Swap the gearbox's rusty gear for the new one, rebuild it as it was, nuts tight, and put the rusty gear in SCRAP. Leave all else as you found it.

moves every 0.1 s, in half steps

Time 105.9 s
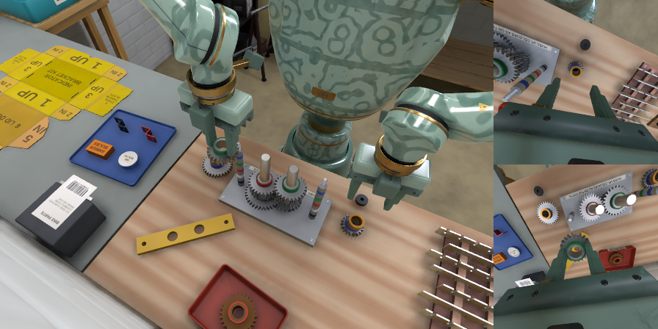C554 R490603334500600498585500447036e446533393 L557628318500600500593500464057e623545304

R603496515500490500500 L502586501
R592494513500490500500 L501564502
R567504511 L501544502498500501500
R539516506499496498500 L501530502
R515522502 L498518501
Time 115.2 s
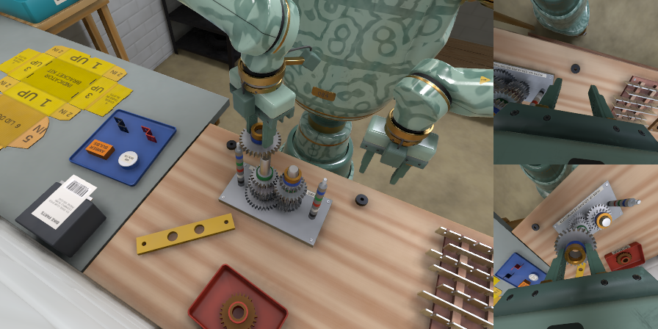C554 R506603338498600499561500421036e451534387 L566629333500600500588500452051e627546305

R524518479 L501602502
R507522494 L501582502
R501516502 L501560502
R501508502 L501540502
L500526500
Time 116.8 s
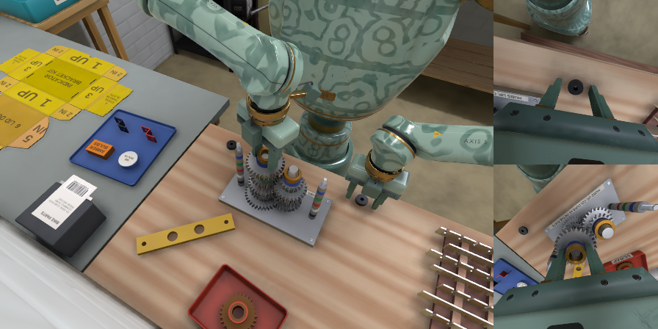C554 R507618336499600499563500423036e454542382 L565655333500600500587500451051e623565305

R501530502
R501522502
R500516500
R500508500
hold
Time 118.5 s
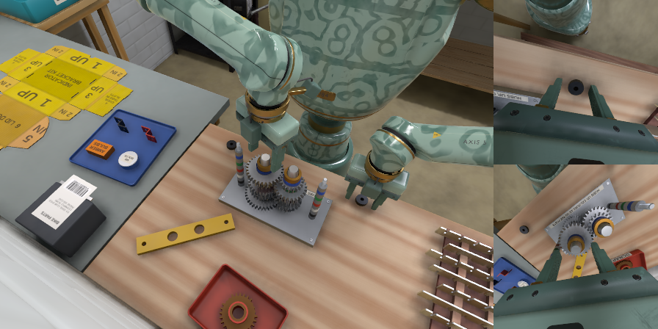C554 R506613336499600498563500422057e454541382 L565655333500600500587500451051e623565305

R464450482500508500500
R438474469500512500500
R415490458500516500500
R402496451500518500500
R400498450500518500500
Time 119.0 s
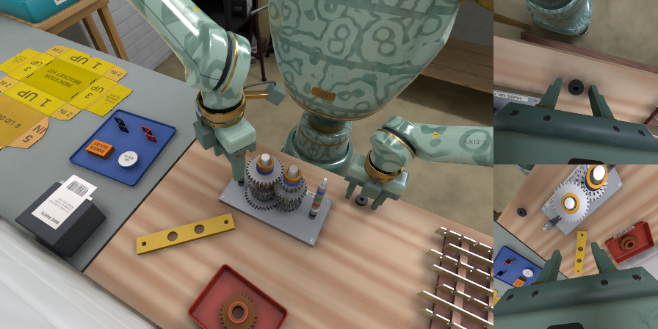C554 R487608326499600499553499415057e450537386 L565655333500600500587500451051e623565305

R400502450500518500500
R400504448498520501500
R409518453498520501500
R426540463498520501500
R452570475498520501500
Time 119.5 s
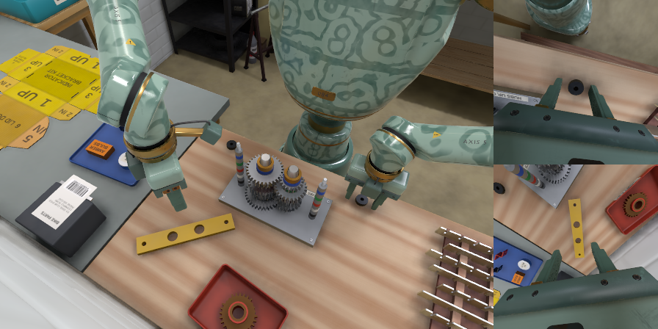C554 R464613314500600499537499407057e451543385 L565655333500600500587500451051e623565305

R478594487498520501500
R495610495500516500500
R502612499499510502500
R504598499499506502500
R502576499
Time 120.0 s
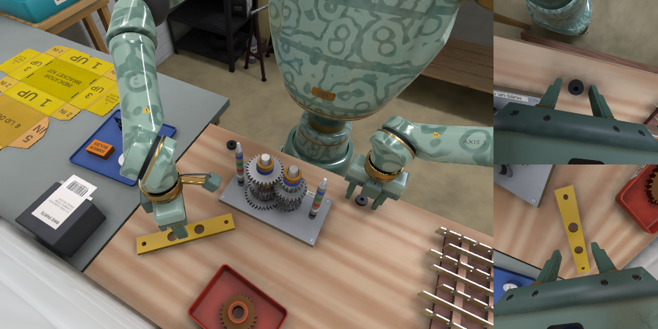C554 R463640313500600499526499404057e454559382 L565655333500600500587500451051e623565305

R502554499
R502536501
R502520501
hold
hold
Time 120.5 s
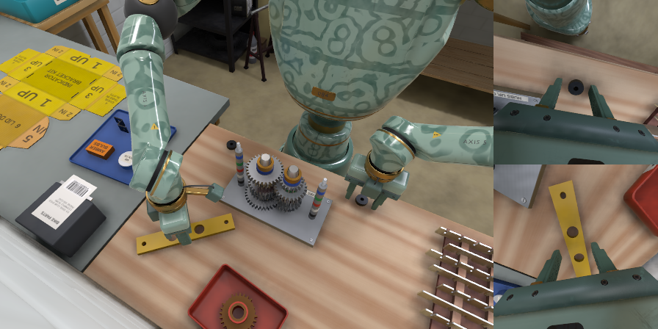C554 R463646313499600499527499404057e457565381 L565655333500600500587500451051e623565305

hold
R500508500
R499518498
R499526498
R500528500
R501524502
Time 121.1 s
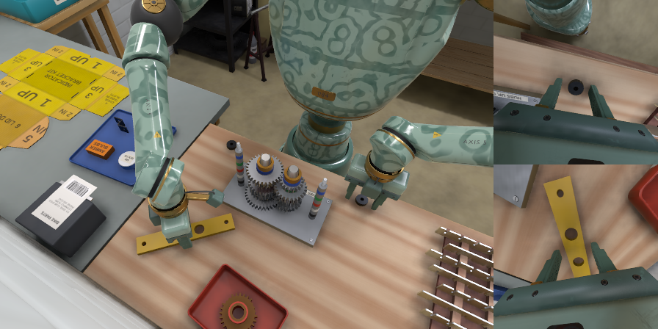C554 R463651313500600499526499404057e459568380 L565655333500600500587500451051e623565305

R500516500
R500508500
hold
hold
hold
R500498500500500500460
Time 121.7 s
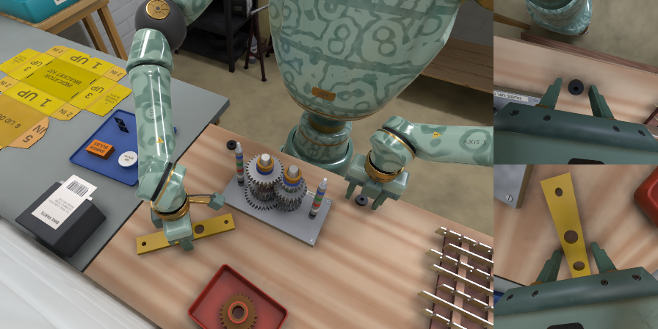C554 R463654313499600498527499404057e460570380 L565655333500600500587500451051e623565305

R500498500500500500460
R500500500500500500460
R501500502500500500490
R501498502500500500490
R500498500500500500490
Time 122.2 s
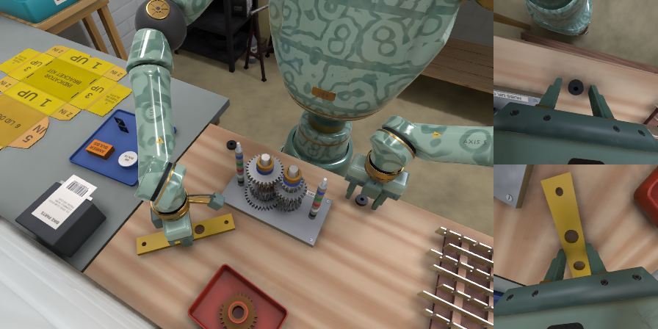C554 R463654313499600499527499404038e460570380 L565655333500600500587500451051e623565305

R500490500
R501476502500504500500
R501452502500508500500
R501426502500514500500
R501404502500518500500
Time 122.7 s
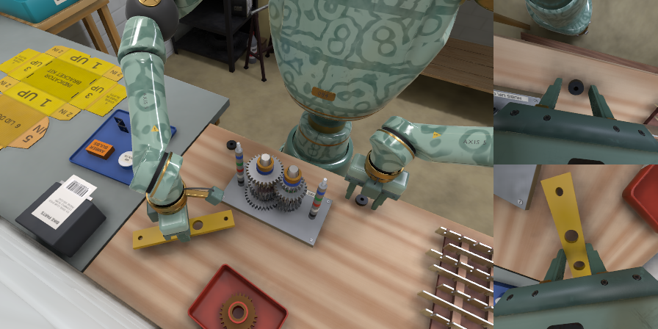C554 R463645313499600498521499402038e456564381 L565655333500600500587500451051e623565305

R501390502500522500500
R501386502499524498500
R500382500499524498500
R510388506502524499500
R522396513502524499500
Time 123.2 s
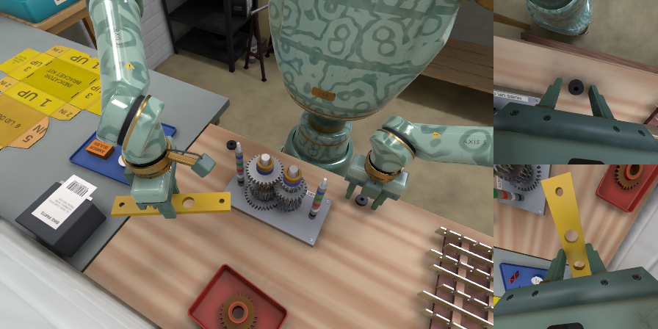C554 R463616313500600498500498400038e451546384 L565655333500600500587500451051e623565305

R545420523502524499500
R571450535502526499500
R593476546500526500500
R602488550500524500500e497498503
R604494551502522499500e503500497
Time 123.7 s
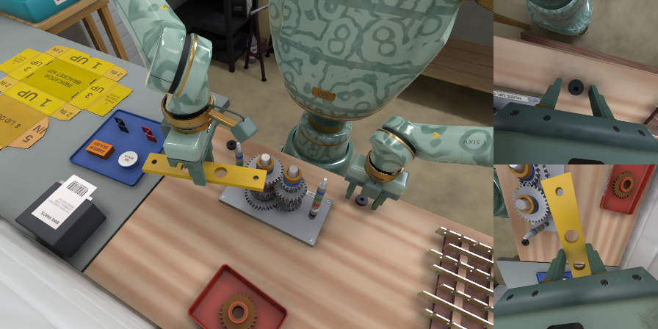C554 R482604323499600498478497403038e449538387 L565655333500600500587500451051e623565305

R604498551502522499500e508502492
R606496551501522498500e516502483
R604498551501522498500
R597496547500522500500
R588498543500520500500
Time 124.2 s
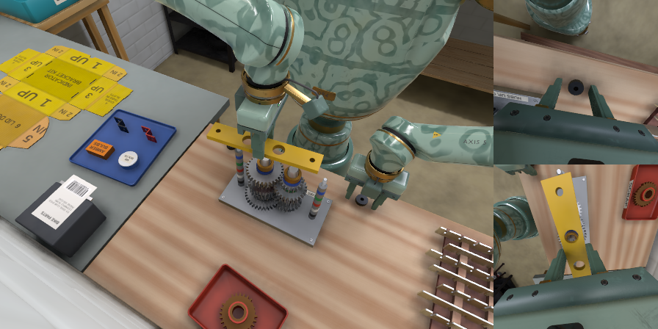C554 R508604335499600498458498409038e454538383 L565655333500600500587500451051e623565305

R567504534502514499500
R540516520501508498500
R519524510
R505522503500502500500
R501514502
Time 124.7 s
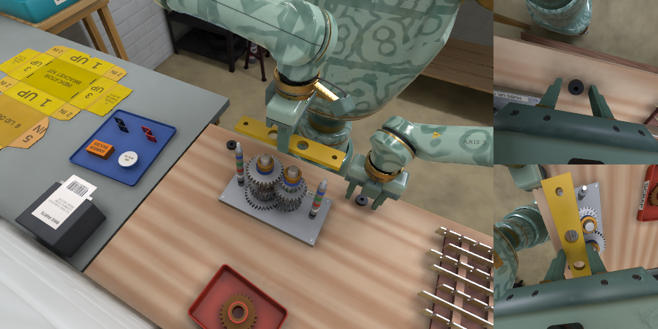C554 R518608340500600499452499412038e458542379 L565655333500600500587500451051e623565305

hold
R500500500
L501500502
hold
R497498497
R493498487
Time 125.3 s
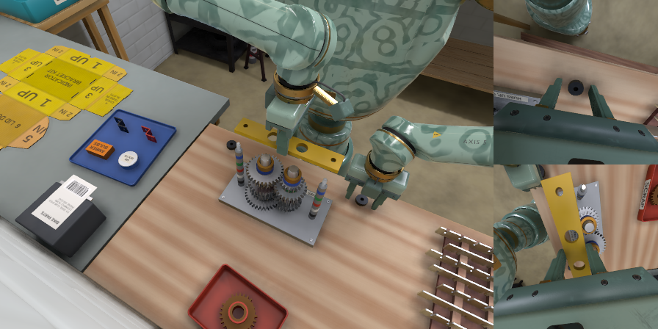C554 R518609340499600499452499413038e458542379 L565655333500600500587500451051e623565305

R485496475
R483496465
R483500467
R488508478
R496512491
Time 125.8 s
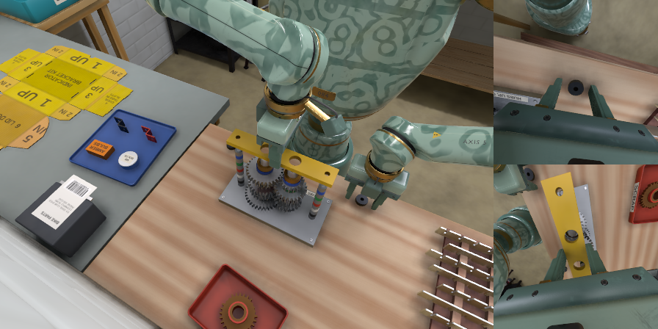C554 R514610333499600499452499413038e459542378 L565655333500600500587500451051e623565305

R499514498
R501516502
R501520502
R500524500
R500522500
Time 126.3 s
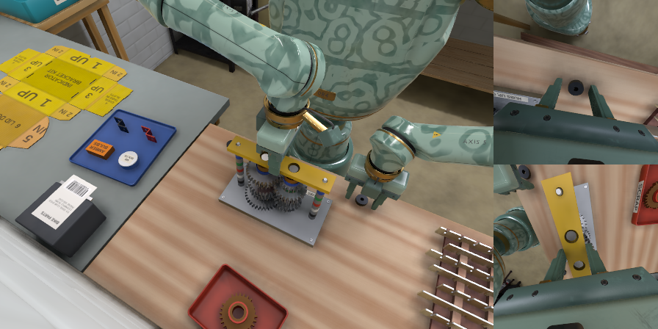C554 R514616332499600499451499413038e459546378 L565655333500600500587500451051e623565305

R500516500
hold
hold
hold
R500500500500500500513
hold
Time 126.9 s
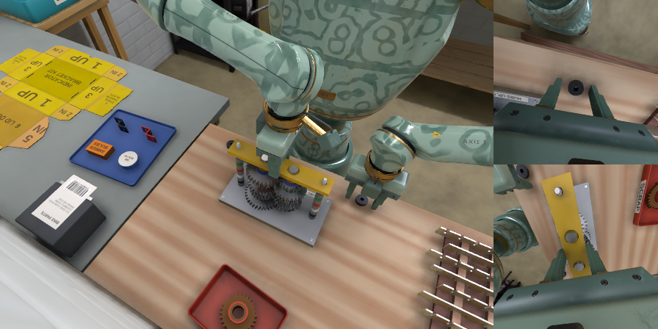C554 R514617332500600499451499413046e459547378 L565655333500600500587500451051e623565305

hold
R501498502
hold
R501496502
R500490500
R500478500
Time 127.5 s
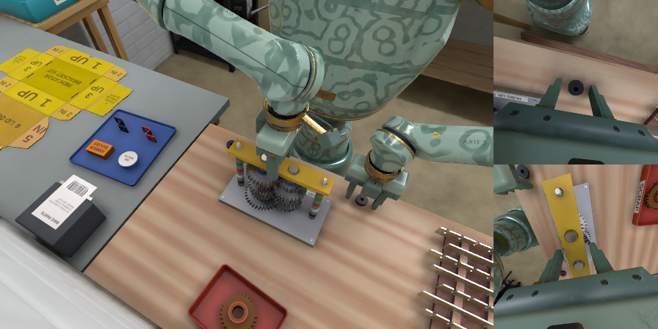C554 R514616332500600499451499413051e459546378 L565655333500600500587500451051e623565305

R498466507500498500500
R492460517500492500500
R483464529500484500500
R474480544500472500500
R467492554500464500500
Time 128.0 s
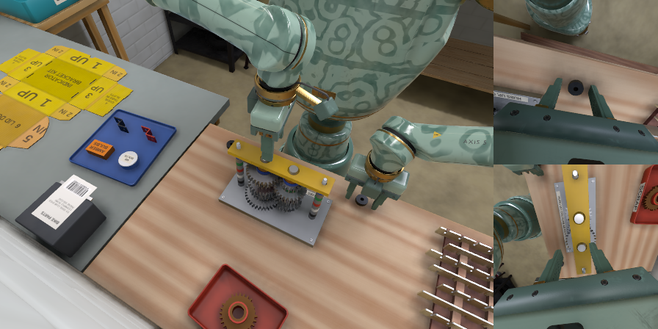C554 R510608339500600498465498406051e454541382 L565655333500600500587500451051e623565305

R464498559500462500500
R462500561500462500500
R463502563500460500500
R463500563500460500500
R462500561500462500500
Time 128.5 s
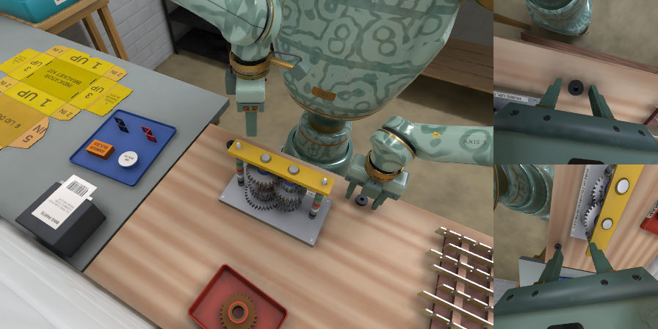C554 R500609355500600497500497400051e443538395 L565655333500600500587500451051e623565305

R462500561502462501500
R462500561502462501500
R464500561500462500500
R464502559500460500500
R469512554500460500500
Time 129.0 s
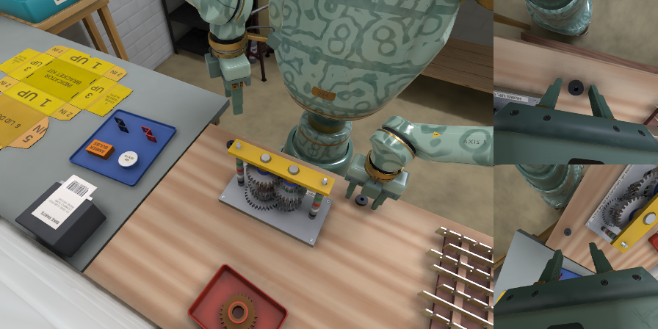C554 R490609370500600497535498406051e434536412 L565655333500600500587500451051e623565305

R476524541501462502500
R483538529501462502500
R489552515502462501500
R496564507500462500500
R499570502500462500500
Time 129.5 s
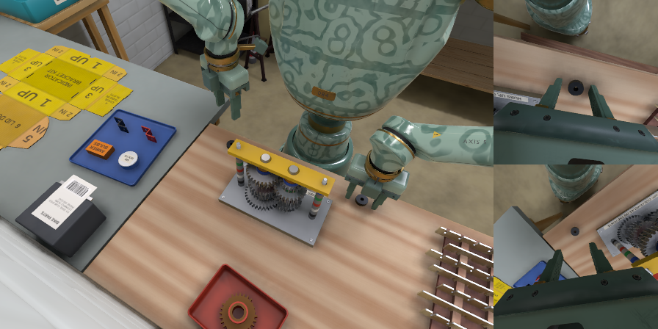C554 R486622376500600498565498424051e431540416 L565655333500600500587500451051e623565305

R500578500500472500500
R501592498500486500500
R500592500
R500576500
R500552500
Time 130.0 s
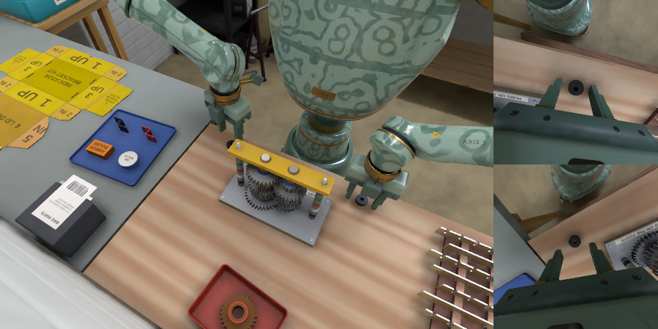C554 R486644375500600498572499431051e433553410 L565655333500600500587500451051e623565305

R500534500
R501518502
R500506500
hold
hold
hold
